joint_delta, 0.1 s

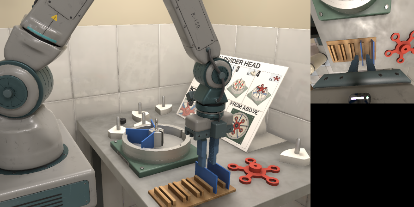R joints 23 31 6 123 -7 27 -102, 454 -127 900, 0 0 -100, 100 0 0, 22. Torso joints 562. Base. Camera 23 -659 1257, 45 84 -30, 88 -47 0

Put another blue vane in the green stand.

R496516496503496481505500 B500500500
